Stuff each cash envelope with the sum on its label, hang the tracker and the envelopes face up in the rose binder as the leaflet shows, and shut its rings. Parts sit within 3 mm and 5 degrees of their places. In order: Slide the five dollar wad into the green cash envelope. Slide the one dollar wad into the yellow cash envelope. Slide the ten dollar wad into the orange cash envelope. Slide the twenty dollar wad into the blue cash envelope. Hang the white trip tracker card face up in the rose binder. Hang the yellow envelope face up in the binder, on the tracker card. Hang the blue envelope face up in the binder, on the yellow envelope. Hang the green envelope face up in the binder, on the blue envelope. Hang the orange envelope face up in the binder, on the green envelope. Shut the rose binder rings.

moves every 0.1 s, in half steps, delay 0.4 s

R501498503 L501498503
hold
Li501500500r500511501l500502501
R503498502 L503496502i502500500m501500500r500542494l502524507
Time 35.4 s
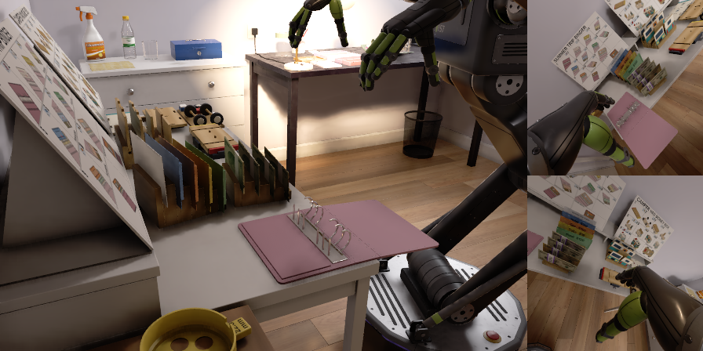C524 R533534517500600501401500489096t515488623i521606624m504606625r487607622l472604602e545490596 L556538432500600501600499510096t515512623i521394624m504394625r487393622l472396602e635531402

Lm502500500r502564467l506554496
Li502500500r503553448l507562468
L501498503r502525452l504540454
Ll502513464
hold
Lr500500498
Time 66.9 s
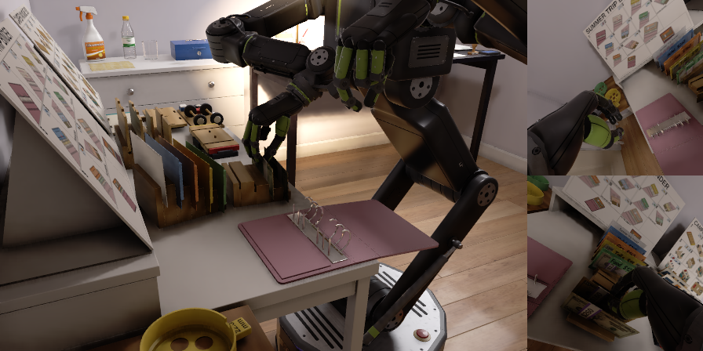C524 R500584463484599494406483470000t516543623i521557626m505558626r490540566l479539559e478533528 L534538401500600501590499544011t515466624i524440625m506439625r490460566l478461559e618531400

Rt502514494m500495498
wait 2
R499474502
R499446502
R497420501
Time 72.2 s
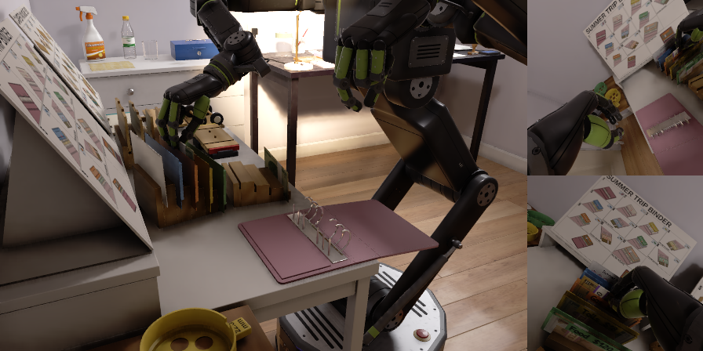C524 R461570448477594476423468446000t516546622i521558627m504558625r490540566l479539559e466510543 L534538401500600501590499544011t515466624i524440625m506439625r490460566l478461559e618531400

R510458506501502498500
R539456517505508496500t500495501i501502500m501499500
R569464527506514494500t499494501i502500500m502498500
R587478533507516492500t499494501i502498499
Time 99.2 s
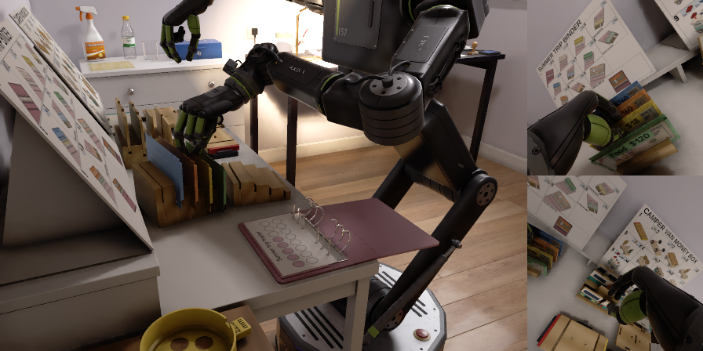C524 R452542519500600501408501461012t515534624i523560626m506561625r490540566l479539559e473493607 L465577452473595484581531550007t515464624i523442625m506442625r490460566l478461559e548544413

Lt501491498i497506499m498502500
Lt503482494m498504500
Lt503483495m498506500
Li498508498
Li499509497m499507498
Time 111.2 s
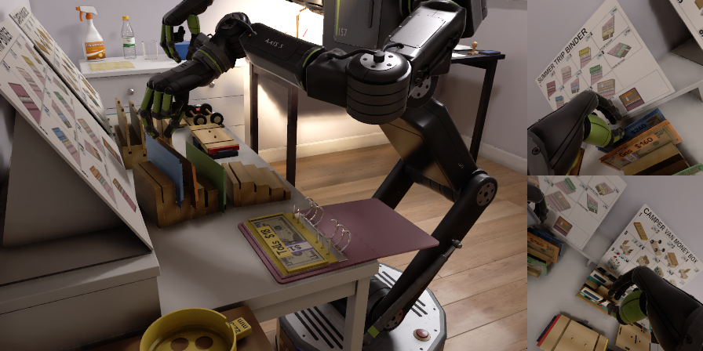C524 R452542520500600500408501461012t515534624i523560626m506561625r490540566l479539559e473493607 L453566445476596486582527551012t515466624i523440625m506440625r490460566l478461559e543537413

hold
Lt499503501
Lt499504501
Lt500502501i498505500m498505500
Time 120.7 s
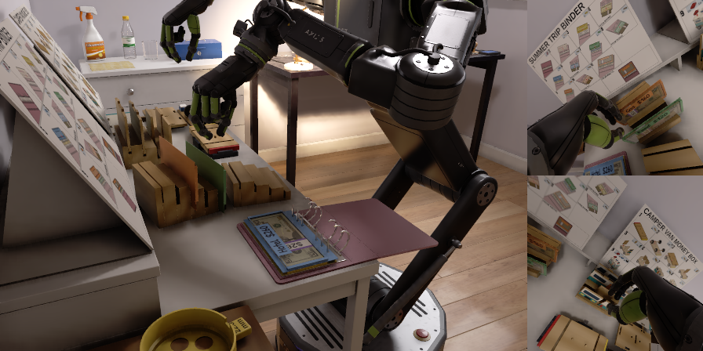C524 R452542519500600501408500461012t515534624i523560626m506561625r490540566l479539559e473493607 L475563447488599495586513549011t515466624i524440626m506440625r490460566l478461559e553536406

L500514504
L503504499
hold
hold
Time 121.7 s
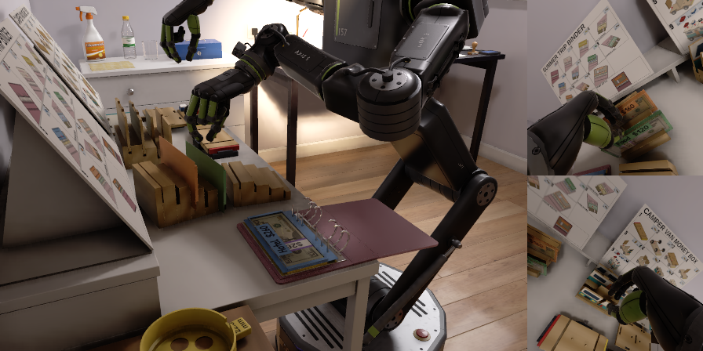C524 R452542520500600501408501461012t515534624i523560626m506561625r490540566l479539559e473493607 L471569455477596486582527551011t515466624i524440626m506440625r490460566l478461559e547542413

L501498498
hold
L503498499
hold
L503502499
L502516501499498502500
L500530504
L500540504
L502544501e510516503
L503536499e509510500
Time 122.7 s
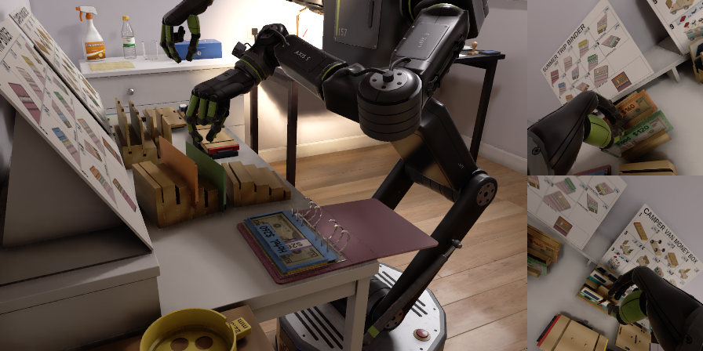C524 R452542520500600501408501461012t515534624i523560626m506561625r490540566l479539559e473493607 L471570455477596486582527551011t515466624i524440626m506440625r490460566l478461559e548543413

L503524499e504506500
L503510499
hold
hold
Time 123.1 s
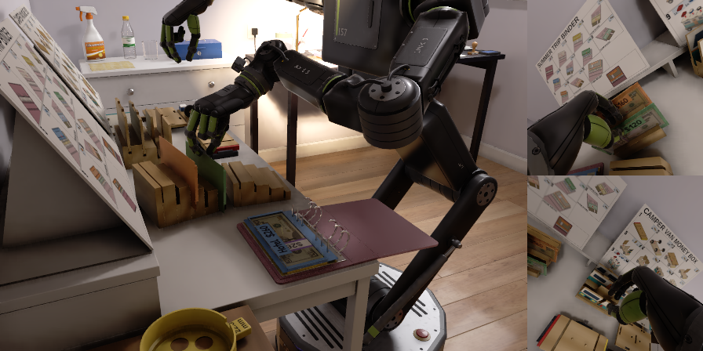C524 R452542520500600501408501461012t515534624i523560626m506561625r490540566l479539559e473493607 L471579456477596486581527551011t515466624i524440626m506440625r490460566l478461559e549546414

hold
Lt502485497i497506499m498504500
hold
Li498506499
Lt502486496i499507499m499504500
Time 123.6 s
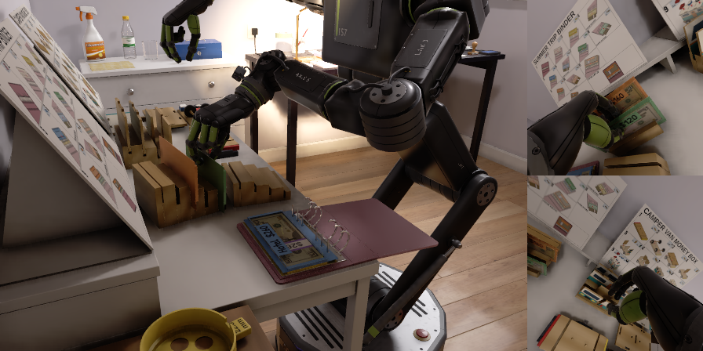C524 R452542520500600501408501461012t515534624i523560626m506561625r490540566l479539559e473493607 L471581456477596486581527551011t515466624i524440626m506440625r490460566l478461559e549547414

Lt502484494i499508498m500506498
Lm500509497
Li499509497m501511495
hold
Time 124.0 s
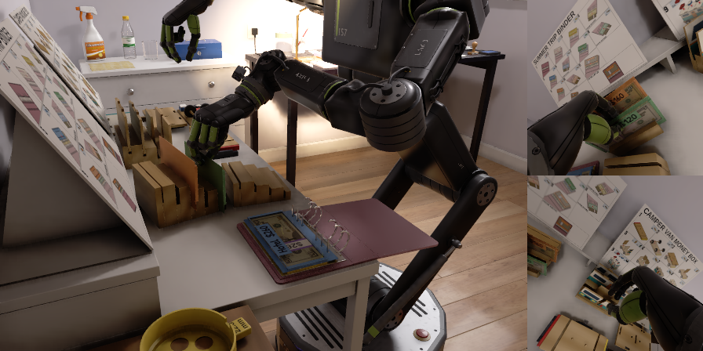C524 R452542520500600501408501461012t515534624i523560626m506561625r490540566l479539559e473493607 L471581456477596486581527551002t516459623i521442626m504442626r490460566l478461559e549547414

hold
L503474499
L504448497
L506422494504502497500
L509410484507502492500
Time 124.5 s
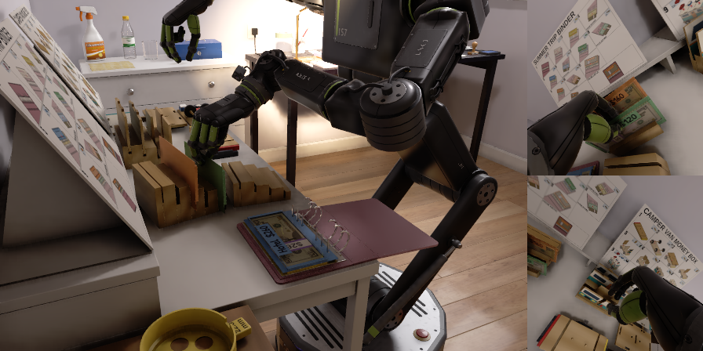C524 R452542520500600501408501461012t515534624i523560626m506561625r490540566l479539559e473493607 L471581456476596486582527551000t516458624i521442626m504442627r490460566l478461559e549547414

L516422468510504483500e502450471
L523446451515508474500e524454461
L529470436518508471500e540466461
L533490433518508471500e548476463
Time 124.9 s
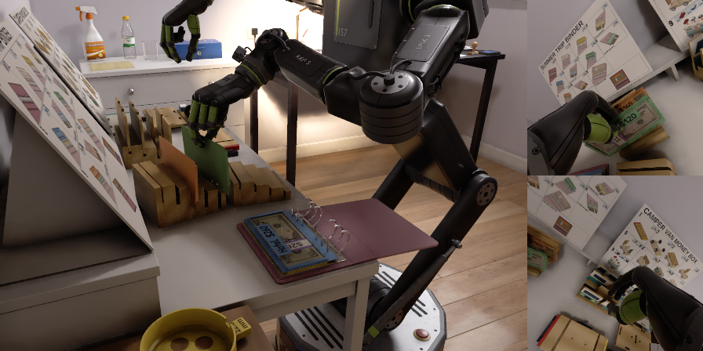C524 R452542520500600501408501461012t515534624i523560626m506561625r490540566l479539559e473493607 L472566454479597488583524551000t517458624i521442627m504445626r490460566l478461559e548541411

L532502431518508471500e547480469
L531506432520508472500
L530510434520508472500
L528512438518508471500
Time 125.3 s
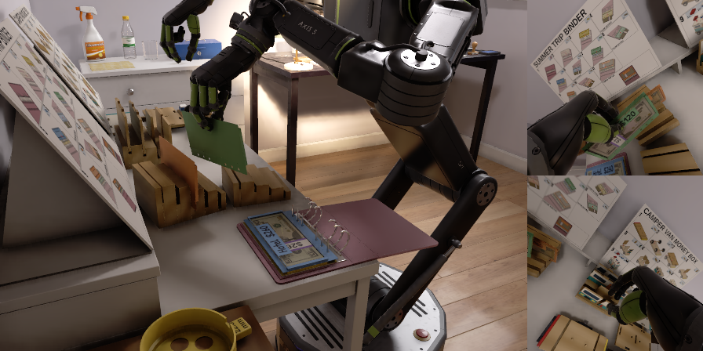C524 R452542519500600501408501461012t515534624i523560626m506561625r490540566l479539559e473493607 L478559442499600501588500547000t517458624i521441627m504445626r490460566l478461559e555533403

L526514441518508471500
L524516445518508471500
L521518450517510470500
L518520455516510472500
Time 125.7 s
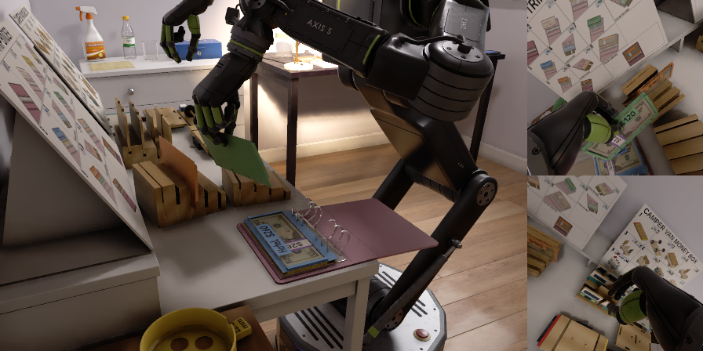C524 R452542519500600501408500461012t515534624i523560626m506561625r490540566l479539559e473493607 L485562428521597515588474540000t517458624i521441627m504445626r490460566l478461559e563530399

L515522460517508473500
L513524464518508471500
L512526466517508470500
L513532468517508470500
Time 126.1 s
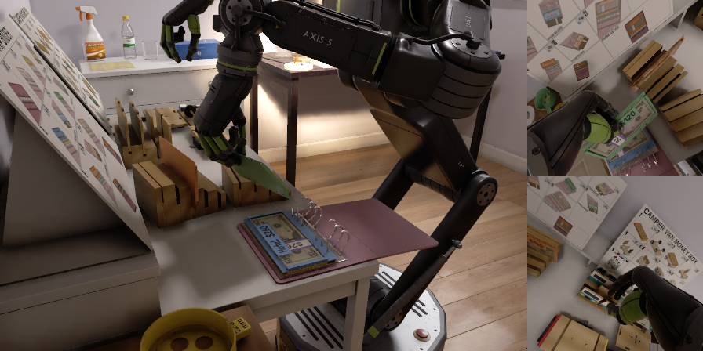C524 R452542519500600501408501461012t515534624i523560626m506561625r490540566l479539559e473493607 L490566417543587525582451529000t517458624i521441627m504445626r490460566l478461559e563529399

L511540472516508475500
L511546476514506478500
L509542484508504486500
L504532493501502494500
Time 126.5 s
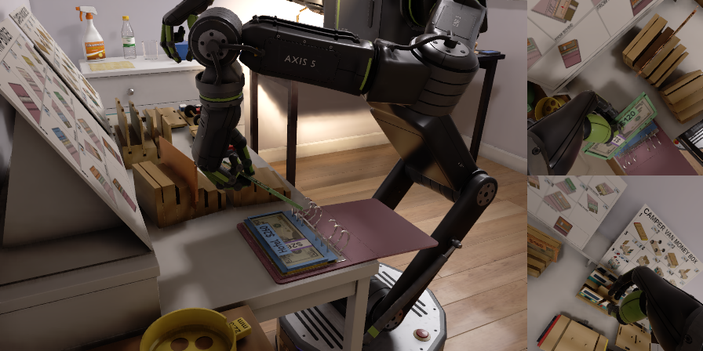C524 R452542519500600501408500461012t515534624i523560626m506561625r490540566l479539559e473493607 L493572409563570533570430516000t518458624i521441627m504445625r490460566l478461559e555529402

L504516497499502497500
hold
L502498501
hold
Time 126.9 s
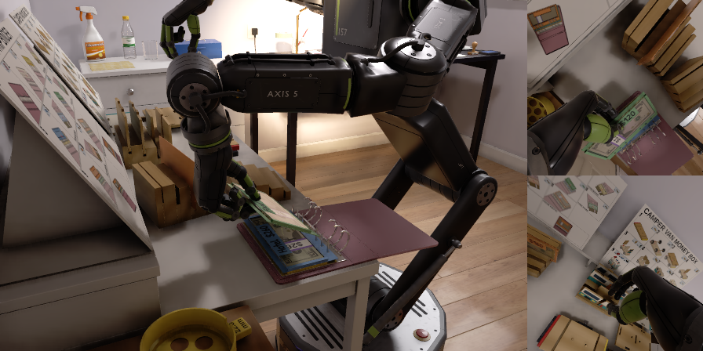C524 R452542519500600501408501461012t515534624i523560626m506561625r490540566l479539559e473493607 L495581405571560536562422508000t518458624i521441627m504445625r490460566l478461559e549531406

hold
hold
hold
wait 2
L501498503
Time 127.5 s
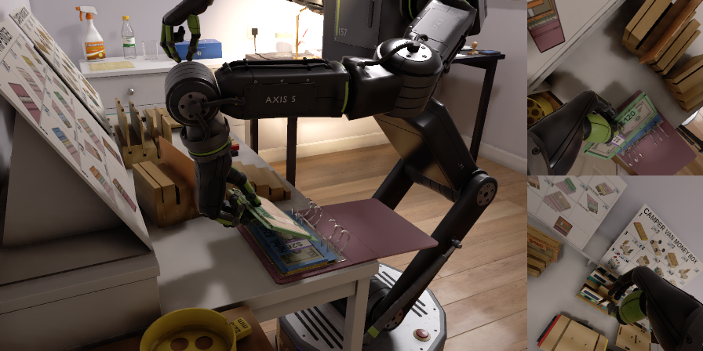C524 R452542519500600501408501461012t515534624i523560626m506561625r490540566l479539559e473493607 L495581405572560536562422508000t518458624i521441627m504445625r490460566l478461559e549531406

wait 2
L503496502
hold
L503498502503500499500
L513498505513502498500
L526500507520502497500
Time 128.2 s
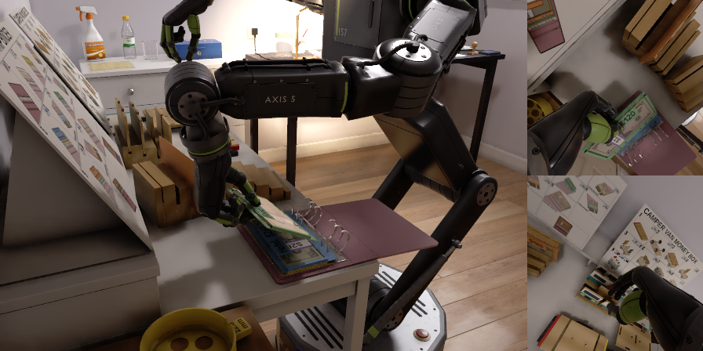C524 R452542519500600501408501461012t515534624i523560626m506561625r490540566l479539559e473493607 L495581406572560536562422508000t518458624i521441627m504445625r490460566l478461559e549531406

L529504509516500495500
L528506511508500493500
L522508510504500493500
L513510505501500494500
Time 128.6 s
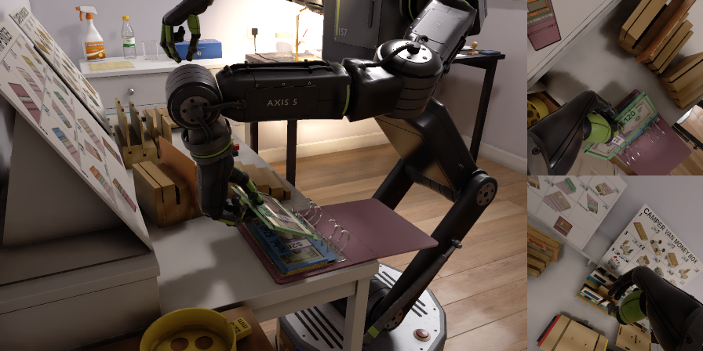C524 R452542519500600501408501461012t515534624i523560626m506561625r490540566l479539559e473493607 L498582407573556540560420501000t518458624i521441627m504445625r490460566l478461559e550532406

L505512503501500494500
L501514503
L500514500502500497500
L500516500503500495500
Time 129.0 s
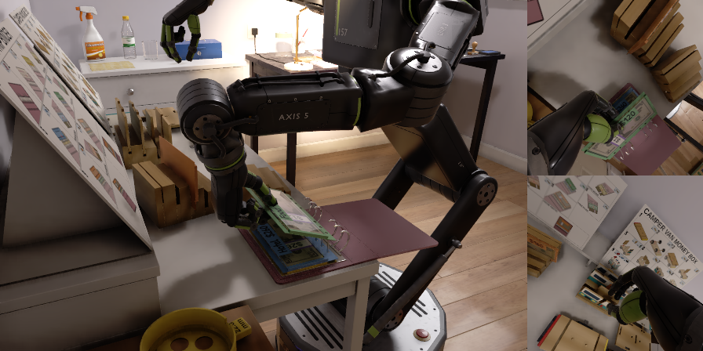C524 R453542519500600501408500461012t515534624i523560626m506561625r490540566l479539559e473493607 L502583408575550542557418497000t518458624i521441627m504445625r490460566l478461559e552534406

L499518502503500495500
L500520500501500494500
L502514501
hold
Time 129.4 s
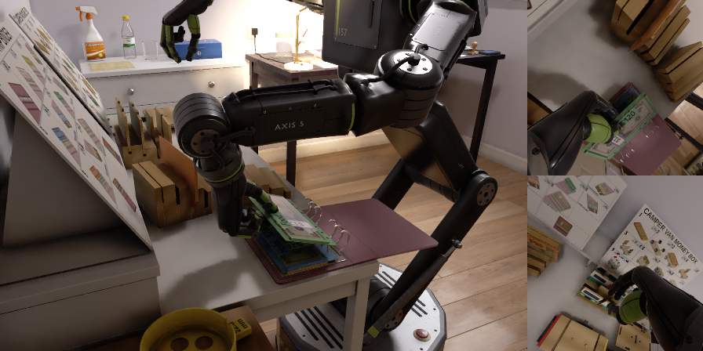C524 R452542519500600501408501461012t515534624i523560626m506561625r490540566l479539559e473493607 L502587408577547543553416496000t518458624i521441627m504445625r490460566l478461559e549535408

L502498501500502500500
hold
hold
L499504502498500495500t500488496i500507498m500499500
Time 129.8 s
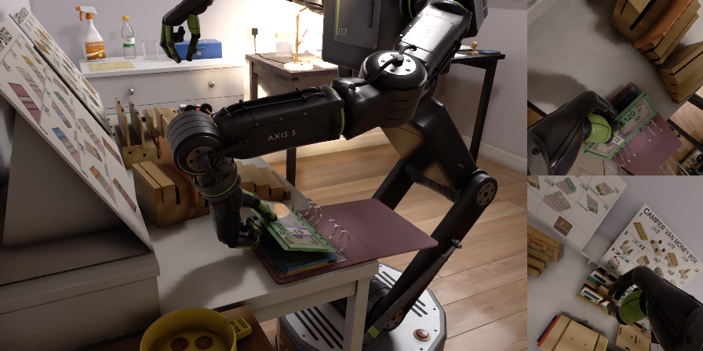C524 R452542519500600501408501461012t515534624i523560626m506561625r490540566l479539559e473493607 L502590408579544543551414495000t518458624i521441627m504445625r490460566l478461559e546536410

L497510501494498490500t500496499i500502499
L496506500494500494500t500501500i500499500
L495498497496500503500t500504500i499497500m500499500
L489494496495500509500t500505500i499496500m499497500
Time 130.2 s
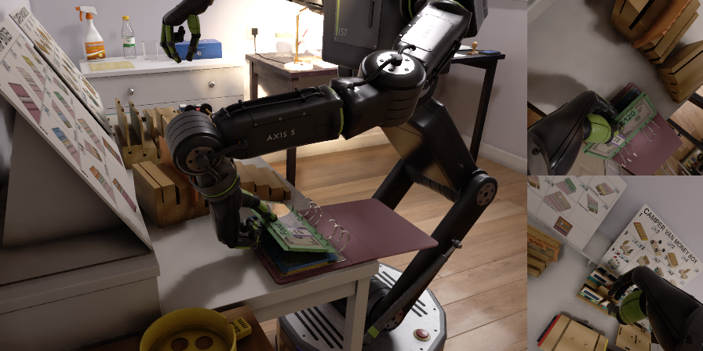C524 R453542519500600501408500461012t515534624i523560626m506561625r490540566l479539559e473493607 L502591408580543543549413495000t518458624i521441627m504445626r490460566l478461559e544535412

L483494493495500513500
L476494489492500518500i500498500m500498499
L473490487490500522500
L483478493490500522500t500501500i501501500e531492474
